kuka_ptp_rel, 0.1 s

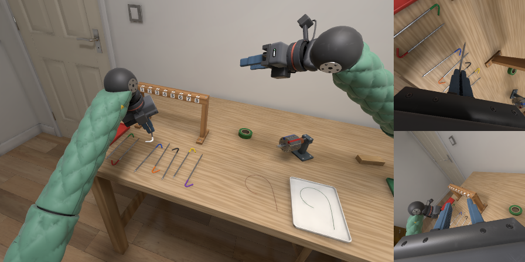R joints 63 38 -48 131 35 -76 -113, 740 -49 383, 83 42 -37, 31 -89 -32, 36. L joints 43 32 -25 101 -122 102 45, 842 237 132, 24 -31 -92, 10 -93 34, 3. Torso joints 615. Camera 221 248 552, 79 -23 -57, -25 -97 5

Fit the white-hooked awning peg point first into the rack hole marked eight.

R: PTP_REL {A1 0.72, A2 -1.20, A3 -0.22, A4 -0.39, A5 0.91, A6 -1.93, A7 0.99}
L: PTP_REL {A1 1.01, A2 0.53, A3 -1.00, A4 0.09, A5 1.76, A6 0.18, A7 5.14}
L: GRIP(0.5)
